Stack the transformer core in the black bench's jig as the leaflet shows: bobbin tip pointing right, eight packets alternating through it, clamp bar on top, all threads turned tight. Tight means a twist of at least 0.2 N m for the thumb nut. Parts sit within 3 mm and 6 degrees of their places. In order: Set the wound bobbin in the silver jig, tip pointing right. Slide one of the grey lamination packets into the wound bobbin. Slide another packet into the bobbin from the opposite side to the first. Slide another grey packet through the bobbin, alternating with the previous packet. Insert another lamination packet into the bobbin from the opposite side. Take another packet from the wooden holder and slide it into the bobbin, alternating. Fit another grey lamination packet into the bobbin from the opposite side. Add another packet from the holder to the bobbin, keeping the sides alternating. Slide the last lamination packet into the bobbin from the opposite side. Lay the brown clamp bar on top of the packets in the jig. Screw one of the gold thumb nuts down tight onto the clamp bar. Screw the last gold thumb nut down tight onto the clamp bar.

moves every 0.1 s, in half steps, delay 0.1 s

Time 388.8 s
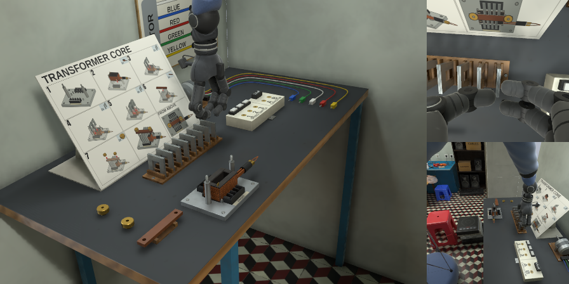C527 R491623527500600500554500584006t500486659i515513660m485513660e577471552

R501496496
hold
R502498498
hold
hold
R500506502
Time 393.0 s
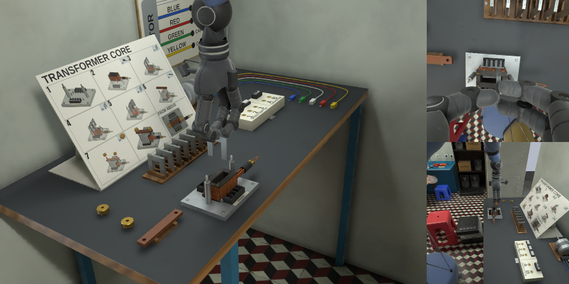C527 R498607458500600502554498584000t500489659i515510660m485510660e552459527

R507524467
R503522490
hold
hold
R502496498
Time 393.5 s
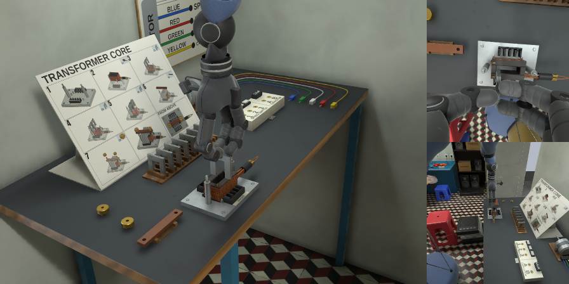C527 R499612451501600500554499584000t500489659i515510660m485510660e547462525

hold
hold
hold
R504496501
R504496501
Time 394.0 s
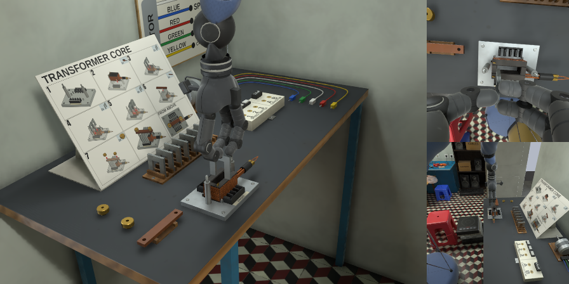C527 R499612451501600500553500584000t500489659i515510660m485510660e547462525

hold
hold
R502504498502500498500
R502510498
R500512498502502500500
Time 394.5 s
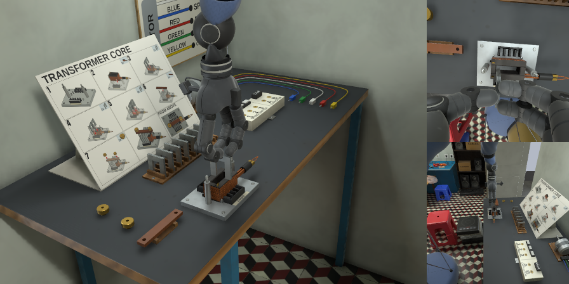C527 R499613451501600501553499584000t500489659i515510660m485510660e547462525

R502512498502502500500
R502512498
R502512498
R504512501
R504514501
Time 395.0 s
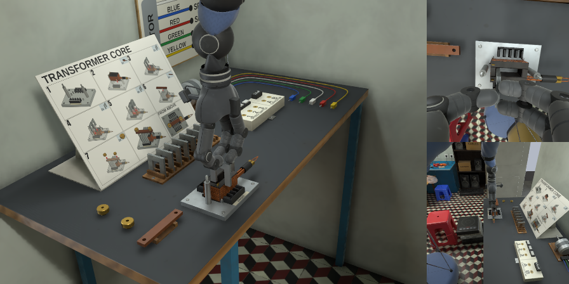C527 R499617451502600502554498584000t500489659i515510660m485510660e543463523

R502518498
R502522498
R502520498
R502514498
R502512498
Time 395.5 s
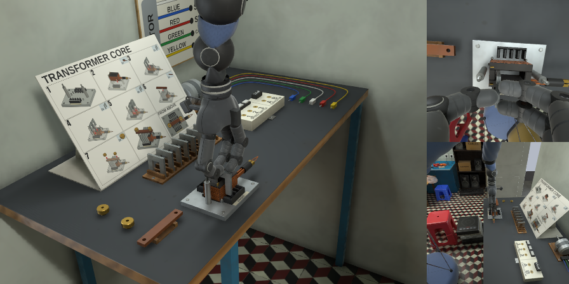C527 R499623451502600502554497584000t500489659i515510660m485510660e539467522

R504512499
R504512499
R502510500
R502506500
hold
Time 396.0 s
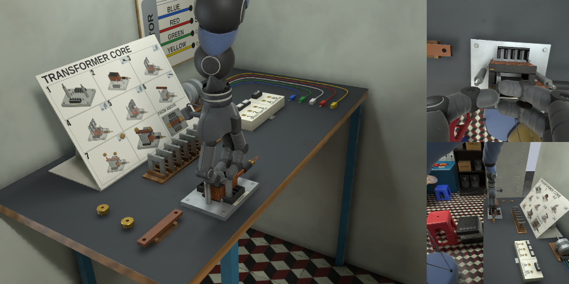C527 R499627451502600502554498584000t500489659i515510660m485510660e537469522

hold
hold
Ri500496498
Rt500503498i500498499m500498499
Rt500499500i500499500m500499500
Rt500498500i500502500m500502500
Rt500497500i500503500m500503500
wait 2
R502496498
R502494498
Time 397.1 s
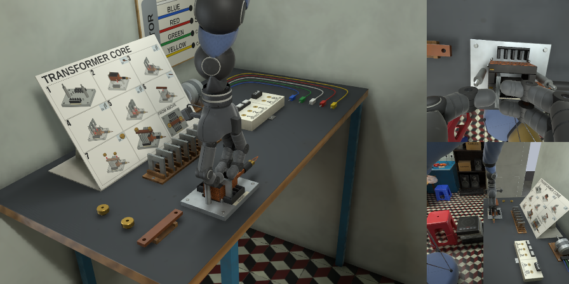C527 R499627451502600502554498584005t500486659i515513660m485513660e537469522

R502482498
R502464500
R499456518
R493462549
R485476579
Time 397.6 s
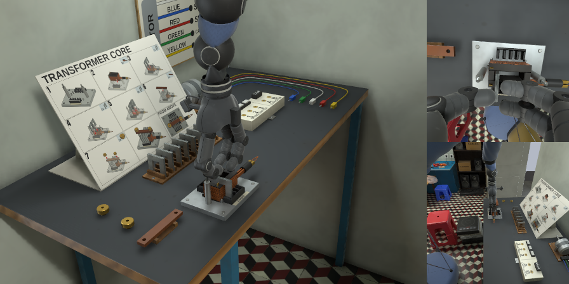C527 R498620454501600502554498584005t500485659i515513660m485513660e545466527

R482488598e554512558
R479494606e553512554
R478496608502498502500e551512550
R481496606e549510541
R480498608502500500500e544506533
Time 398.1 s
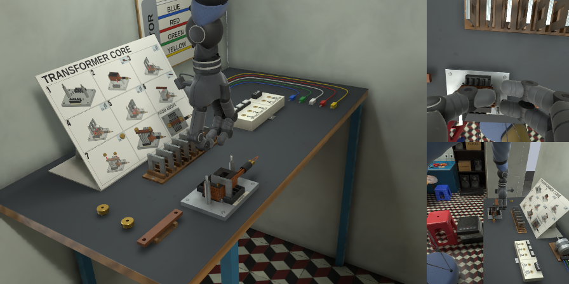C527 R493618478501600500554499584005t500485659i515513660m485513660e557469539

R480496610e539502526
R480496610502500502500e533500521
R480496608e528500516
R480498608e522502513
R483510592e508510511
